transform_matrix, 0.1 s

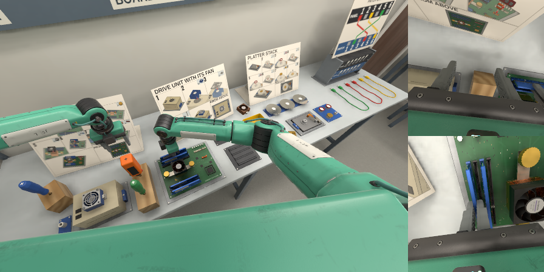R 529 93 907, 1 1 -100, -95 -31 -1, 5. L 541 313 998, 0 1 -100, 31 -95 -1, 70. Base. Camera 129 -7 1581, 58 -8 -81, -13 -99 0
right matrix: 0.308 -0.951 0.006 0.529 -0.951 -0.308 0.011 0.093 -0.008 -0.009 -1.000 0.907; gripper: 0.005
left matrix: 0.952 0.307 -0.002 0.541 0.307 -0.952 0.010 0.313 0.001 -0.010 -1.000 0.998; gripper: 0.070
base: 0.000 0.000 0.000

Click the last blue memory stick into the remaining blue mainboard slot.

right matrix: 0.308 -0.951 0.008 0.529 -0.951 -0.308 0.008 0.092 -0.005 -0.010 -1.000 0.897; gripper: 0.000
left matrix: 0.952 0.307 -0.002 0.541 0.307 -0.952 0.011 0.313 0.002 -0.011 -1.000 0.998
